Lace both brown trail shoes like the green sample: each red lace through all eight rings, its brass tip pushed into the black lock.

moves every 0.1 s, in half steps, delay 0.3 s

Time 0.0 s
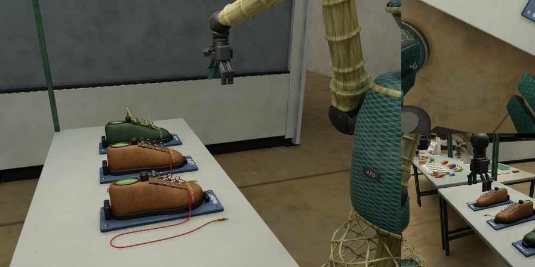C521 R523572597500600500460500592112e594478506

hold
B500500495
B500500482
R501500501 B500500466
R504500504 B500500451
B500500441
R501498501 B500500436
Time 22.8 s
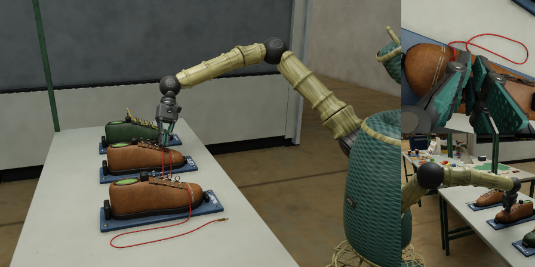C521 R466623557490584447408472474006e583545624

R499500501501500501508
R499500501
hold
R500496497504500502500
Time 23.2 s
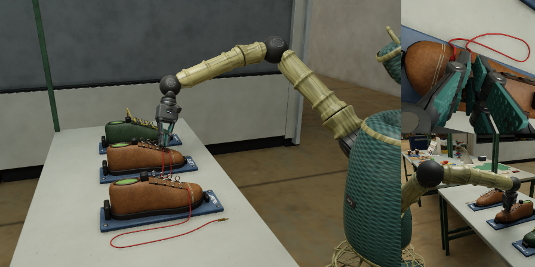C521 R466623558489585449408472474013e583544623

R503486497525506506500
R507474502544514511500
R504476516545514512500
R493490539538512511508
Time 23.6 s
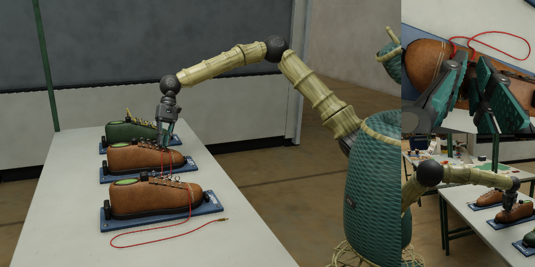C521 R466623558488587452408472473014e583543622

R484502559527508508500
R484500556517506506500
R485502539513504505500
R485510525510502502500
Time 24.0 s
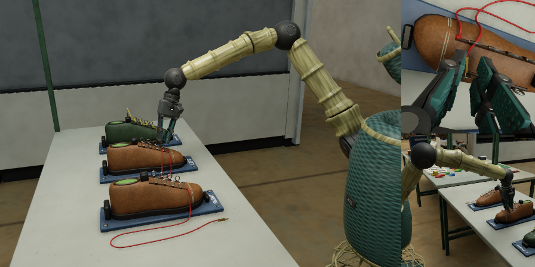C521 R465620564477595482408472473023e589528604

R491514511
R497508500
R500502497501500501500
hold
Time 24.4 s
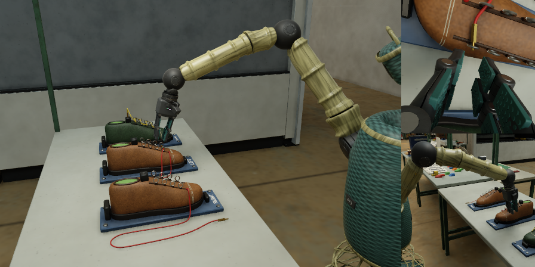C521 R462621572474596490408472473022e588527601

R500498497
hold
hold
hold
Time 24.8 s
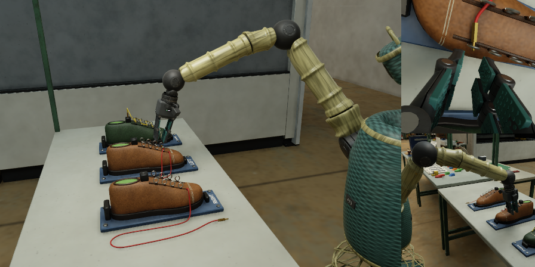C521 R462622572474596491408472473022e588527600

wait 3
R502508496500500500492
R500518494
R499518493
R499510493501502499500
R500504497
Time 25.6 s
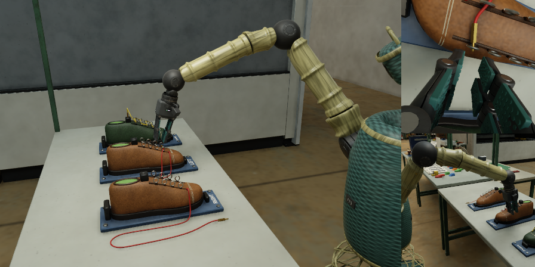C521 R462623571474596490408472473016e588527600

hold
R500500500500500500493
R500500500500500500486
hold
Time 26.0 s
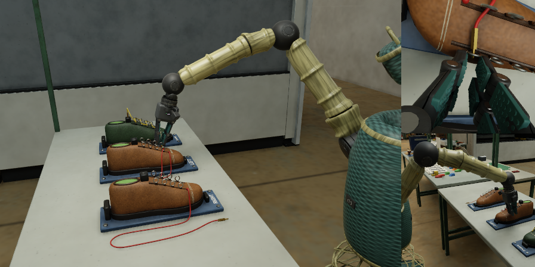C521 R461625570474596491407473474014e586527599

hold
R501500499499498499500
R501500499493498498500
R500500503487496498500
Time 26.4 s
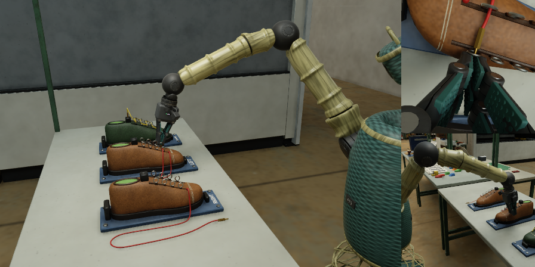C521 R461625571474596491407473474003e586527599

R500498506490496498500
R498498507
hold
hold
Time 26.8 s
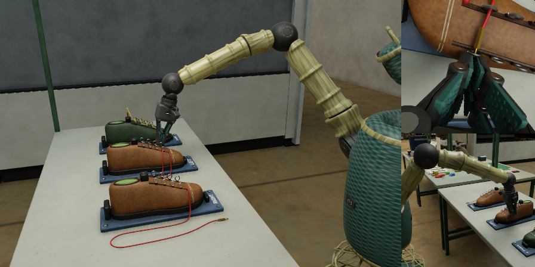C521 R461625571475596486408472473003e586529603

R503498503
hold
hold
R499500499
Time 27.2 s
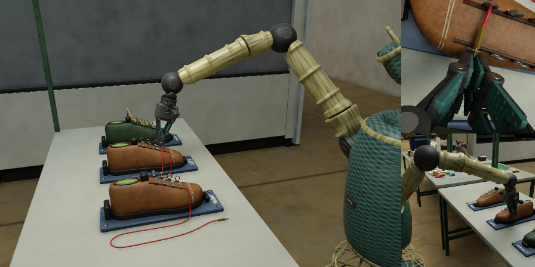C521 R461625572476596484408472473003e586530605

R497502497
R499500496
hold
R499498499
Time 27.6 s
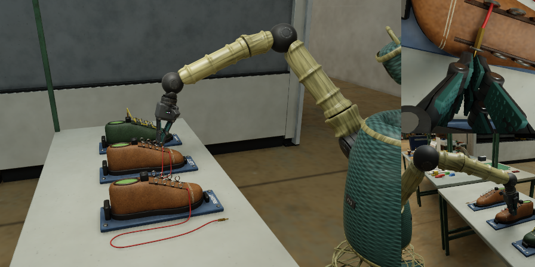C521 R461625572476596484408472473003e586530605

hold
hold
R498498507
R497498517
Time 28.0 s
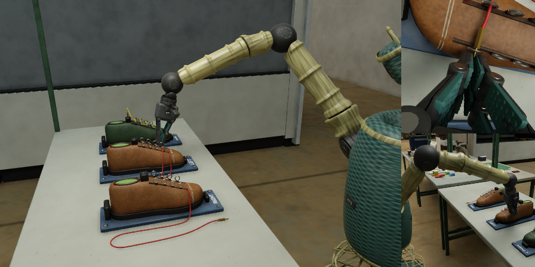C521 R461625572476596484408472473003e586530605

R494498531
R492500541500502497500
R499500551503514494500
R508504561506526492500
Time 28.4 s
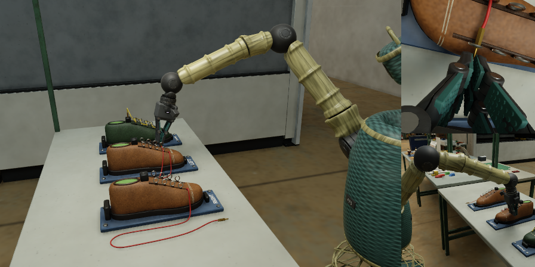C521 R460625573476596484408472473003e585531606

R528512567506534489500
R545522573506538489500
R559532571506538486500
R566538564505538485500
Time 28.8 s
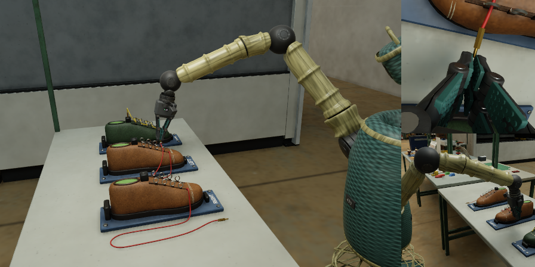C521 R460626585478597488404476483003e586532607

R568546554505540485500
R567550541503540486500
R552550520502540484500
R535546505500536486500
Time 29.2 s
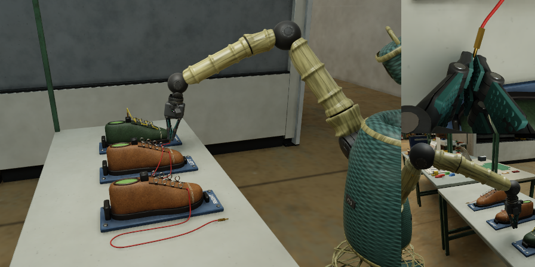C521 R472633600486599497402486510003e591527606

R514536492500526489500
R505522487500518492500
R500510489499510496500
R499502496500502500510
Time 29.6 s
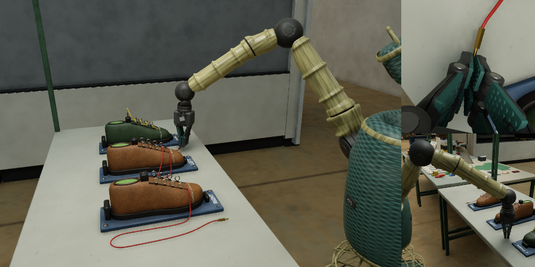C521 R484644606496600500408496539003e590525600

R499498499
hold
hold
R500498497499500499504
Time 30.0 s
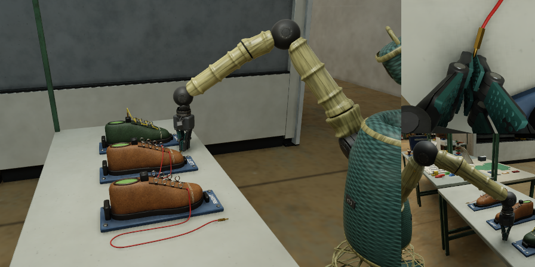C521 R484647605499600500412499547006e587526597

R495488486496500501500
R485480473493500504500
R477480456491500505500
R470488443491500505500
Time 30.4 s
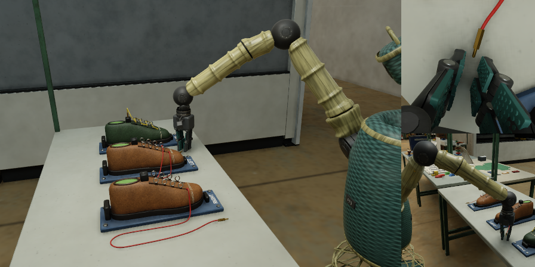C521 R484646604500600500412500547020e587526597

R472498444491500505500
R480504458491500505500
R489504480494500503500
hold
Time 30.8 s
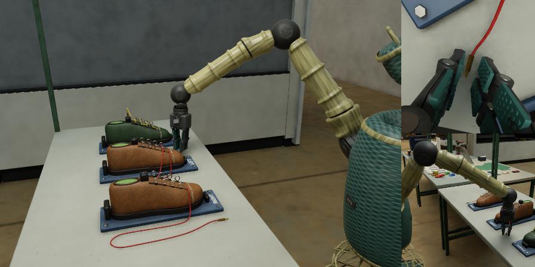C521 R479643595496600494412499547020e586527597

R499498496
hold
hold
hold
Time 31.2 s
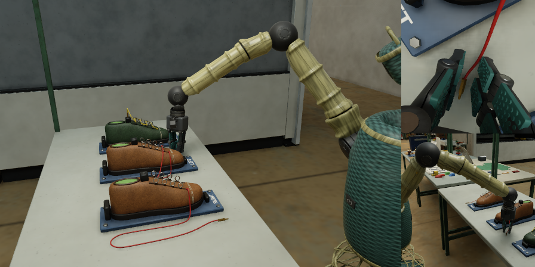C521 R476644590494599490412499547020e584528597

R501500501
R504498502
hold
hold
